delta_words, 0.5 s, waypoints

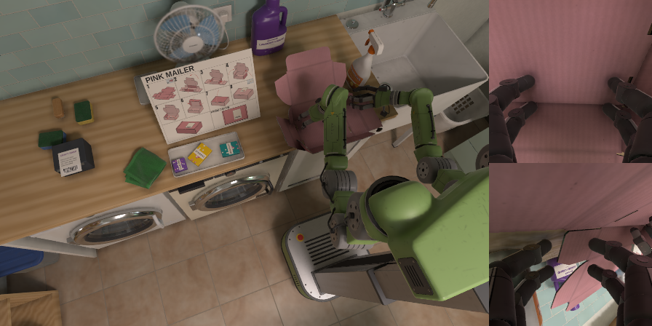R 512 1084 743, -80 50 34, -52 -27 -81, 43, tips 18 -29 147, 18 29 147, -18 29 147, -18 -29 147. L 321 1101 635, -6 98 20, -95 1 -31, 85, tips 18 51 146, 18 -50 146, -18 -50 147, -18 50 147. Base. Camera 2021, 2 93 36, 100 -2 0

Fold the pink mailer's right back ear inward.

R left 2 away 2 tipaway 0t500500500i500500500m500500500 L left 1 down 13 near 3 tipaway 0 open 1t500500500i500499501m500500500r500501500 B500499500
